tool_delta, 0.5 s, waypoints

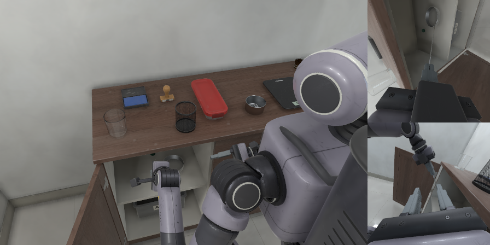R 117 787 635, -97 10 -22, -24 -48 85, 40. L -105 805 606, -29 71 64, -2 67 -74, 0. Camera 1556, 0 68 74, 100 0 0

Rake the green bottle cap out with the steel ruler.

R414453510 L523565570500500500501
